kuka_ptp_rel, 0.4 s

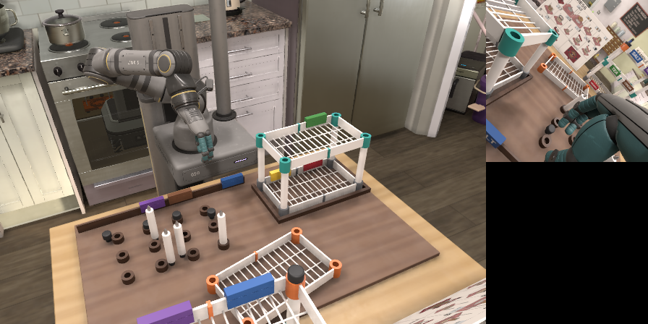R joints 111 66 128 131 -67 67 35, 382 -74 145, 1 1 -100, 100 -2 1, 32, tips 13 17 105, 20 61 106, 5 61 105. Torso joints 473. Base. Camera 1136 -308 663, -75 33 -57, 43 90 -3

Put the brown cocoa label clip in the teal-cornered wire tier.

PTP_REL {A1 5.12, A2 5.66, A3 -10.03, A4 2.00, A5 -6.20, A6 -4.80, A7 -7.82}
GRIP(31.6)
